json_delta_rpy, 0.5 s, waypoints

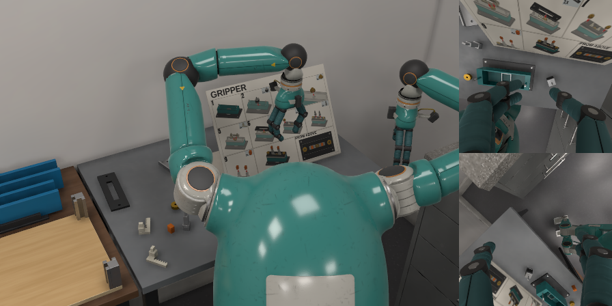R 336 -313 188, -1 0 -100, -98 18 1, 126, tips 0 -75 146, 12 74 147, -12 74 147. L 423 -13 196, 1 1 -100, 53 -85 -1, 44, tips 0 31 145, 12 -30 146, -12 -30 146. Base. Camera -916 174 1060, 82 -1 -57, -1 -100 0

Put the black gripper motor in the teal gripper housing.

{"right": {"position": {"x": 0.2, "y": -0.4, "z": -0.1}, "index": {"index_x": 0.0, "index_y": -0.1, "index_z": 0.0}}, "left": {"position": {"x": -4.2, "y": -74.3, "z": -128.4}, "rotation": {"roll": -0.7, "pitch": 0.0, "yaw": 22.6}, "grip": 0.34, "thumb": {"thumb_x": 0.0, "thumb_y": 0.3, "thumb_z": 0.0}, "index": {"index_x": 0.0, "index_y": 0.0, "index_z": -0.4}, "middle": {"middle_x": 0.0, "middle_y": 0.0, "middle_z": -0.4}}, "base": {"forward": 0.0, "left": -0.1, "turn_left": 0.0}}
